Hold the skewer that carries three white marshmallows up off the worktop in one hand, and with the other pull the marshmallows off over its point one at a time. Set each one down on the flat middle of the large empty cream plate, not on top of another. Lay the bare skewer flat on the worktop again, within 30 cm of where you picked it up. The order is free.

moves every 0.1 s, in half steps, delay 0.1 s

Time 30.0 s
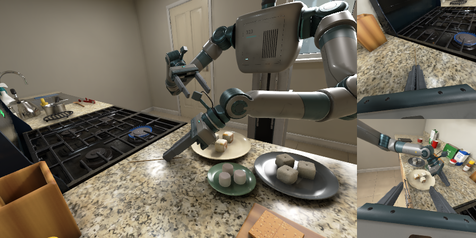C521 R521538421535555424409500458090e492549542 L484573362420560504505500600002e623540366

hold
hold
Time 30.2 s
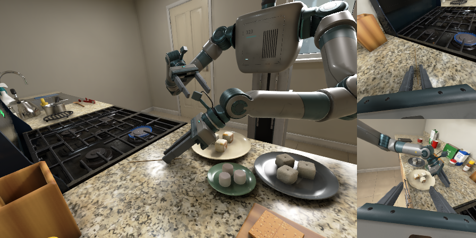C521 R521538421535555424409500458090e492549542 L484573362420560504505500600022e623540366

hold
L504490499500500500504
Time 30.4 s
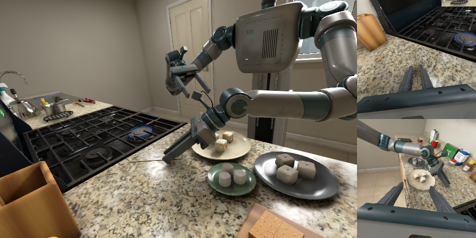C521 R521538421536555424409500458090e492549542 L484573362420560504504500600022e623540366

L510474500
L519450499500500500509
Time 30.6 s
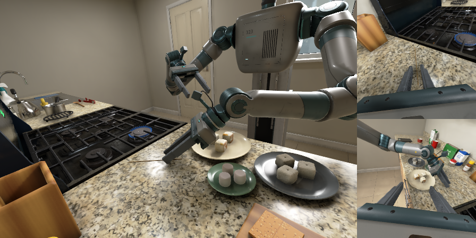C521 R521538421536555424409500458090e492549542 L485572362420560504504500600026e623540366

L532430500
R503498501 L543416499499502503518
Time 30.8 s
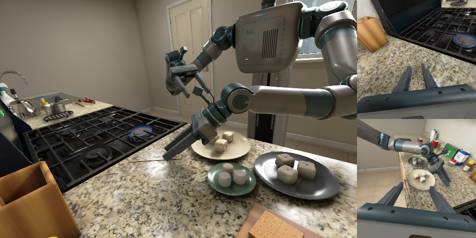C521 R521538421536555424409500458090e492549542 L486568362420560504504500600035e624539365

L559408498501502504500
L567406498500502507519
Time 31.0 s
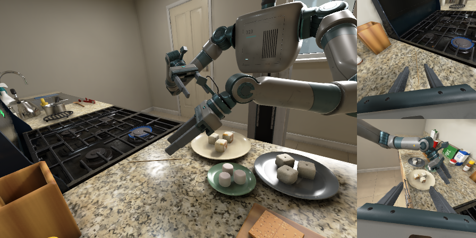C521 R521538421536555424409500458090e492549542 L489561362420560504505500600053e627537362

L573408496
L567420498501500504508
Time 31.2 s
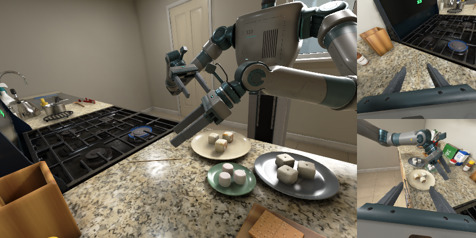C521 R521538421536555424409500458090e492549542 L495553361419558504505500600072e631535359

L554434497501500504500
L539456500
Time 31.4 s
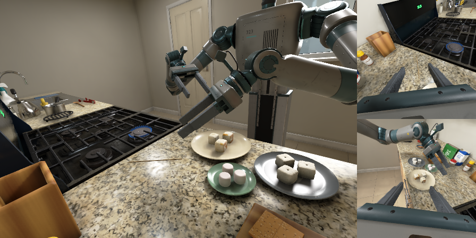C521 R521538421536555424409500458090e492549542 L501547361418557504505500600080e637533356

hold
L510488500
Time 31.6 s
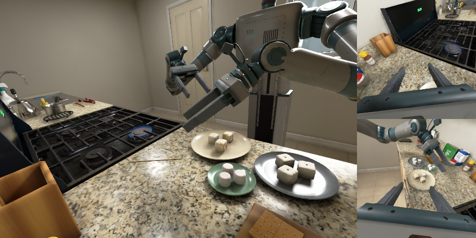C521 R521538421535555424409500458090e492549542 L504543361417556504505500600080e640532355

hold
hold
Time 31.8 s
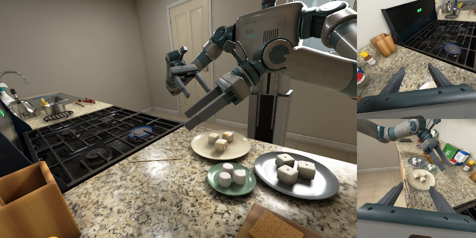C521 R521538421535555424409500458090e492549542 L504542361417556504505500600080e641531354

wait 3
L501500502
hold
hold
